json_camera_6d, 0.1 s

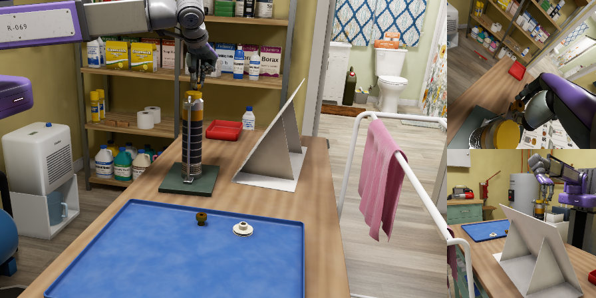R -78 -189 1144, -5 94 34, 24 -32 92, 19, tips 15 30 122, 24 64 123, 6 64 123, -8 28 64, -17 31 56. Base. Camera 503, 5 -94 -34
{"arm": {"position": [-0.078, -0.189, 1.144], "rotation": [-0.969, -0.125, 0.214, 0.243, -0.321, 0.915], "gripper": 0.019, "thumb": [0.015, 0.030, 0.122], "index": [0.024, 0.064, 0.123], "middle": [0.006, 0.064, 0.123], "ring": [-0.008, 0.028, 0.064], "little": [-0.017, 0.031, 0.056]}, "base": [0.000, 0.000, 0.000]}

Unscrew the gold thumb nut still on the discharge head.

{"arm": {"position": [-0.078, -0.189, 1.144], "rotation": [-0.967, -0.128, 0.221, 0.251, -0.319, 0.914], "gripper": 0.004, "thumb": [0.014, 0.042, 0.118], "index": [0.023, 0.058, 0.122], "middle": [0.006, 0.059, 0.121], "ring": [-0.008, 0.029, 0.063], "little": [-0.016, 0.031, 0.057]}, "base": [0.000, 0.000, 0.000]}
